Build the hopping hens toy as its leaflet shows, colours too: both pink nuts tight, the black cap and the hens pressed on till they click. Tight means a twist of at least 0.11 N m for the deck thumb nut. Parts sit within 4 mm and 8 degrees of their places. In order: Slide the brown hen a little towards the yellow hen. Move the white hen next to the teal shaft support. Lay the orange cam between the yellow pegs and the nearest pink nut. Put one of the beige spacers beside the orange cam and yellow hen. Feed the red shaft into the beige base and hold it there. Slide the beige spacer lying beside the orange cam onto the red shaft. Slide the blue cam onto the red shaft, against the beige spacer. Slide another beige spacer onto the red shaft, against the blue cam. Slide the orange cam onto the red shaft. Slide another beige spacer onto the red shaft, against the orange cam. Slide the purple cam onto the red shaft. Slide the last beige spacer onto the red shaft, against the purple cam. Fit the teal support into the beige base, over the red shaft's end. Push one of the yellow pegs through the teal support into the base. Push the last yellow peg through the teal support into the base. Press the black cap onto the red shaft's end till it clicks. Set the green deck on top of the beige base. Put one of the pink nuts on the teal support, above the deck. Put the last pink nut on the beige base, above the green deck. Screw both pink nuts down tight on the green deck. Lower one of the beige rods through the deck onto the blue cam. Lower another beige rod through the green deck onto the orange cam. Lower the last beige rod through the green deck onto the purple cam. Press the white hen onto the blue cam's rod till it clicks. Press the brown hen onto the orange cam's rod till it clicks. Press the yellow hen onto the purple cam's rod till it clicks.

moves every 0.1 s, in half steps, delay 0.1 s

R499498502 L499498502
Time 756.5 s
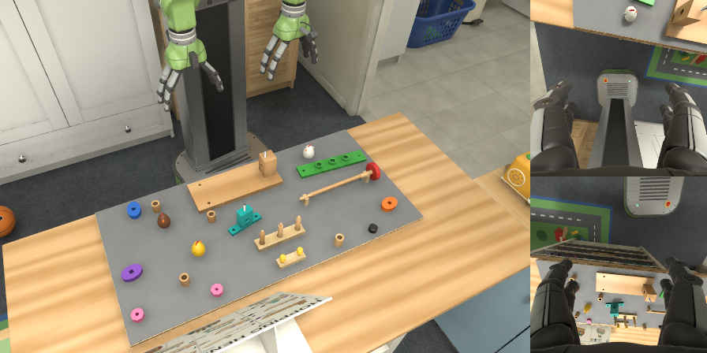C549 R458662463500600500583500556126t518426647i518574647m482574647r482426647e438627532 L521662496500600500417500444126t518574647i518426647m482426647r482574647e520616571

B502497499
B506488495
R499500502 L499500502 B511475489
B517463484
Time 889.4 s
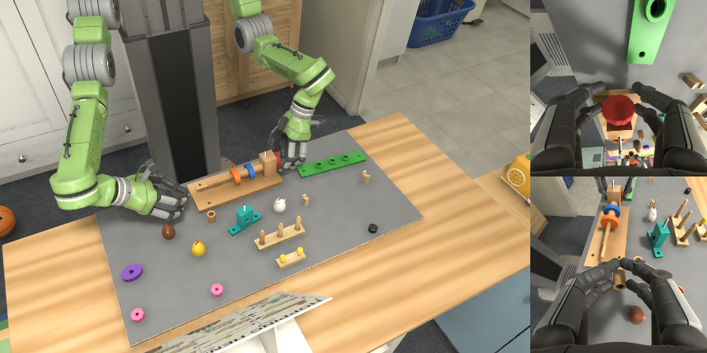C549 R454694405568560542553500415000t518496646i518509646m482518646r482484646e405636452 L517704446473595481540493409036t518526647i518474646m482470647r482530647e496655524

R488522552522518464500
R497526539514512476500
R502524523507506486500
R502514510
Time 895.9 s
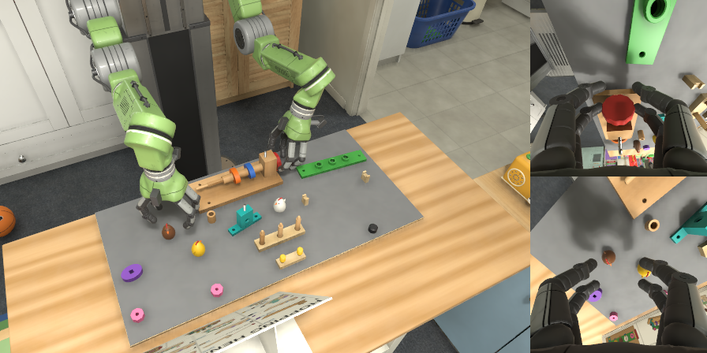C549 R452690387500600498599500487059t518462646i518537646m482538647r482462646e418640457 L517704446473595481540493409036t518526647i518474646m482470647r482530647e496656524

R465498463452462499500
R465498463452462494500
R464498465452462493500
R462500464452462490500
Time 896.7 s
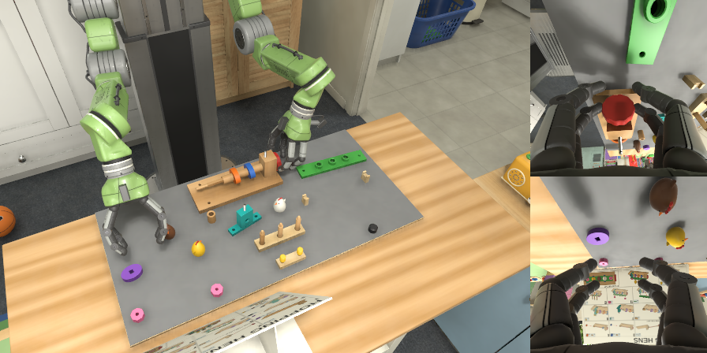C549 R438690369526577442591499540059t518462646i518537646m482538647r482462646e404657479 L517704446473594481540493409036t518526647i518474646m482470647r482530647e496656524

R463560471464470478500
R471562482476482486500
R484548492
R496528500495500497500
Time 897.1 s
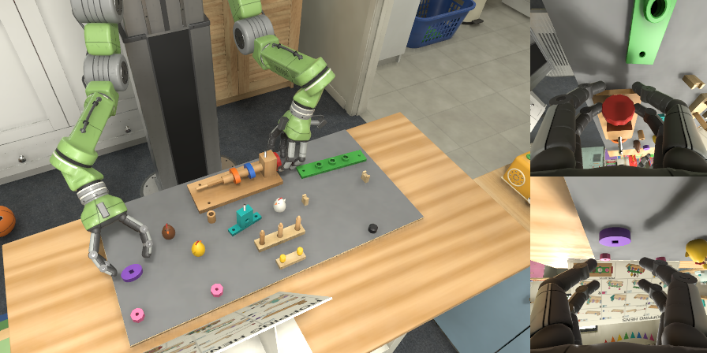C549 R432700363549558435580500559059t518462646i518537646m482538647r482462646e400661481 L517704446473595481540493409036t518526647i518474646m482470647r482530647e496656524

R501510503
R500504504
hold
hold
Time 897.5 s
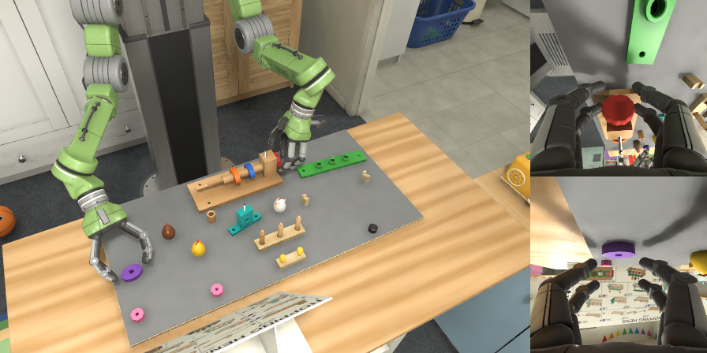C549 R432704363549556433580500560059t518462646i518537646m482538647r482462646e400662481 L517704446473595481540493409036t518526647i518474646m482470647r482530647e496656524

hold
R499508502
R499518502
R499518502
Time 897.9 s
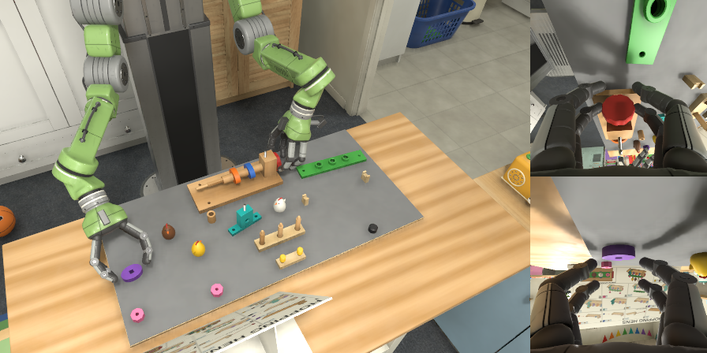C549 R431705363549556433580500559059t518462646i518537646m482538647r482462646e400662481 L517704446473595481540493409036t518526647i518474646m482470647r482530647e496656524

R500512500
R502506501
R501502503
hold
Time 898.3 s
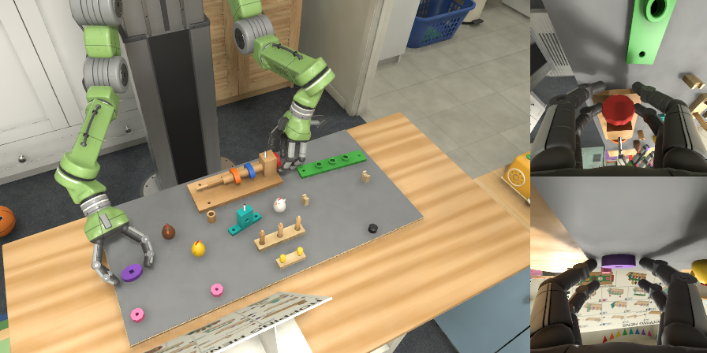C549 R432708363549556433580500559059t518462646i518537646m482538647r482462646e400662481 L517704446473595481540493409036t518526647i518474646m482470647r482530647e496656524

hold
Ri500501501
hold
Rt500502500i500498500m500497500r500503500
Rt500508500i500492500m500492500r500508500
Rt500502500i500498500m500498500r500502500
Rt500504500i500491499m500493499r500507499
Rt500509498i500483497m500485497r500514497
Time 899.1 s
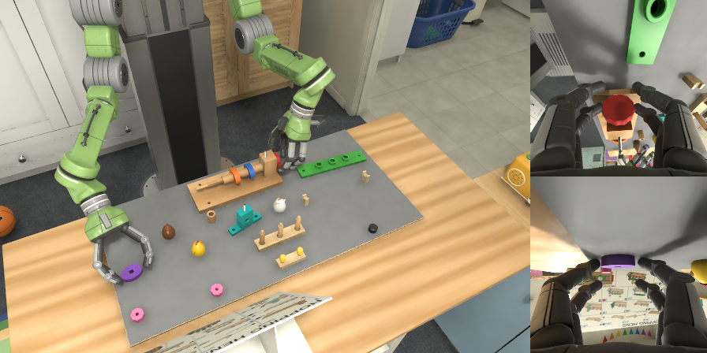C549 R432708363549556433580500559052t518467646i518535647m482533647r482467646e400662481 L517704446473595481540493409036t518526647i518474646m482470647r482530647e496656524

Rt500515497i500476494m500479495r500521495
Rt500514497i500480495m500482495r500518496
Rt500516496i500479494m500488496r500513497
Rt500516496i500478494m500493498
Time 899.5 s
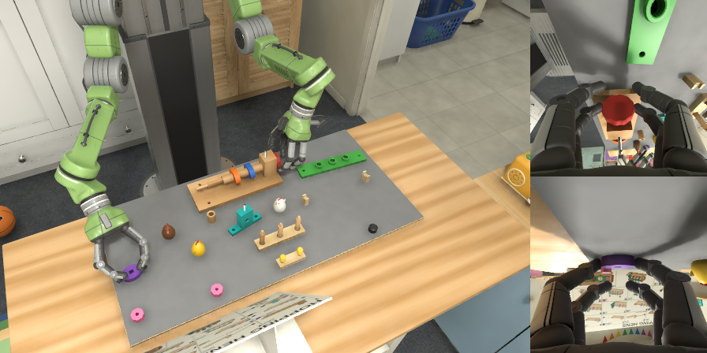C549 R432708363549556433580500559043t518470646i518529646m482515642r482484642e400662481 L517704446473595481540493409036t518526647i518474646m482470647r482530647e496656524

Rm500497500
Rt500513497i500481495m500502501r500498501
Rt500507499i500489498m500510504r500490504
Rt500504499i500493499m500514504r500486504
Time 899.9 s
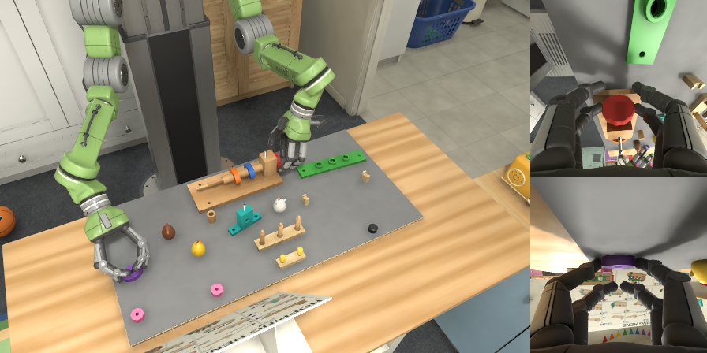C549 R432708363549556433580500559043t518471646i518529646m482510641r482490641e400662481 L517704446473595481540493409036t518526647i518474646m482470647r482530647e496656524

R499494502t500505499r500489503
R499470502
R503442504502502501500t500508499i500488498m500498500r500502500
R511424514513514506500t500510498i500485497m500493499r500506498
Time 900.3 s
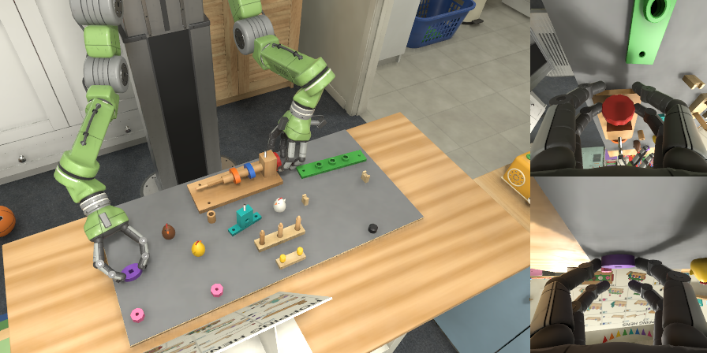C549 R432706363549556433580500559044t518470646i518530646m482523645r482478645e400662481 L517704446473595481540493409036t518526647i518474646m482470647r482530647e496656524

R518420527523528513500t500512497i500483496m500491498r500508497
R524436534530538517500t500514496i500481495m500492497r500508497
R525460536534544516500i500481495m500494498
R522480537537546516500t500513497m500497499
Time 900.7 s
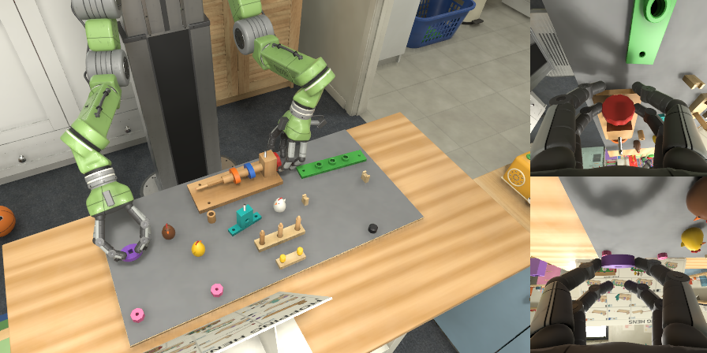C549 R434692367533568435589499545043t518471646i518529647m482515643r482485643e402659484 L517704446473595481540493409036t518526647i518474646m482470647r482530647e496656524

R520490536538546514500t500511498i500483496m500501501r500499501
R520496536540546510500t500510498i500486497m500505502r500496502
R519500538539544506500t500508498i500489497m500507502r500493502
R517502539541544502500t500506499i500491498m500508502r500492502
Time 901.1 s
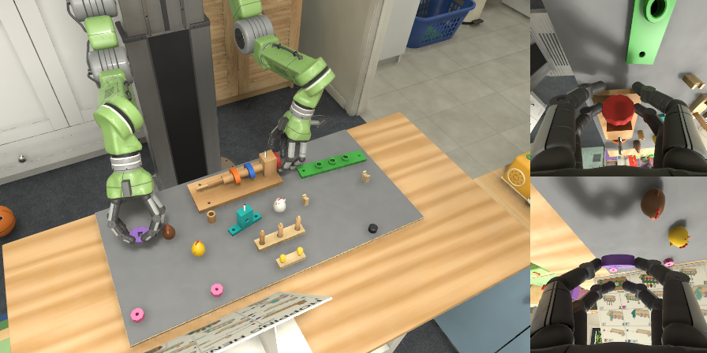C549 R438690375507585449599500514043t518470647i518529647m482514643r482486643e406654477 L517704446473595481540493409036t518526647i518474646m482470647r482530647e496656524

R517502539542546500500t500505499i500492499m500507502r500493502
R516502541542546496500t500507499i500490498m500502501r500498501e529468449
R513504542541544493500t500511497i500485496m500495498r500505498e523472451
R513506542541544489500t500513497i500481495m500491497r500509497e515466459 Le501500498
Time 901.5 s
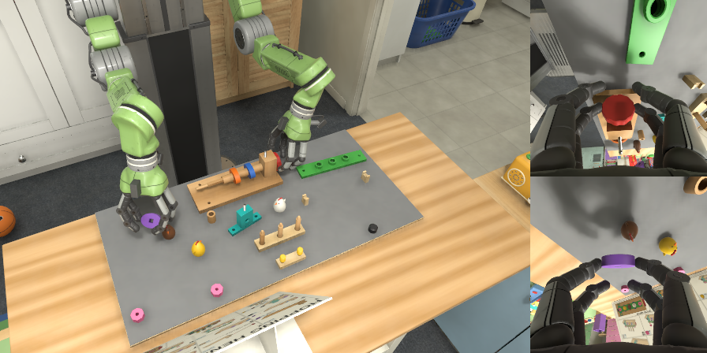C549 R441691384495596474598500481044t518470647i518530647m482521645r482478645e412648468 L517704446473595481540493409036t518526647i518474646m482470647r482530647e496656524

R512506544540544486500
R511506545539544483500t500511497i500483496m500498500r500502500
R511506547538546481500t500509498i500486497m500503501r500497501
R510508549535546477500t500507498i500489498m500507502r500494502
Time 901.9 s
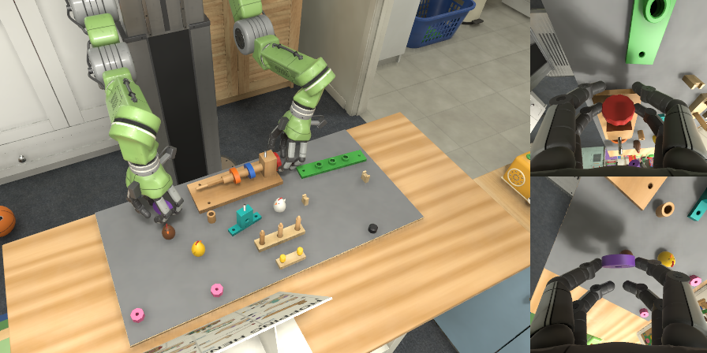C549 R444692393500600502588501452043t518471647i518529647m482514643r482486643e414642462 L517704446473595481540493409036t518526647i518474646m482470647r482530647e496656524

R512510550533546474500t500505499i500492498m500508502r500492502
R512514553532544471500i500493499m500507502r500493502
R514518553528544469500t500507499i500490498m500502501r500498501
R514530553525544467500t500510497i500484496m500494498r500506498
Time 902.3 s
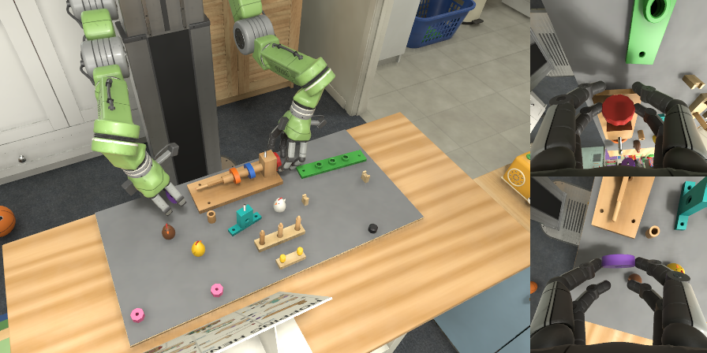C549 R447694403522595521568501426044t518470647i518530647m482521645r482479645e410639463 L517704446473595481540493409036t518526647i518474646m482470647r482530647e496656524

R515540552522540468500t500514496i500479494m500488496r500511496
R513544537515526478500i500480495m500491497r500509497
R509542522508514488500t500511497i500482495m500497499r500503499
R506528510t500508498i500488497m500506502r500495502
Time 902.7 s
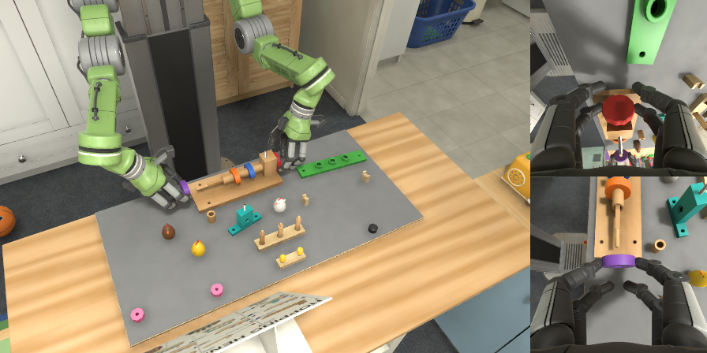C549 R451701413546585526546502411042t518471647i518529647m482513643r482486642e405643472 L517704446473595481540493409036t518526647i518474646m482470647r482530647e496656524

R503514504t500504499i500493498m500511503r500489503
R501502503498500499500
hold
Rt500506499i500490498m500500501r500500501
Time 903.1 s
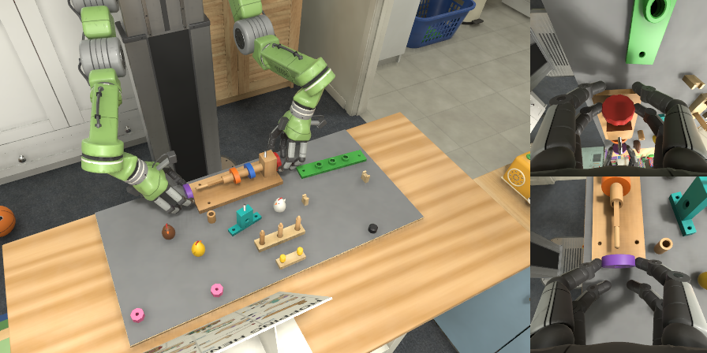C549 R452705414549584525544502410044t518470647i518530647m482521645r482479645e405645473 L517704446473595481540493409036t518526647i518474646m482470647r482530647e496656524

Rt500509498i500486497m500495499r500505499
Rt500512497i500483495m500491497r500509497
R508498506503500499500t500510498i500485497m500494498r500506498
R518498513504500500500t500508498i500489498m500501500r500499500
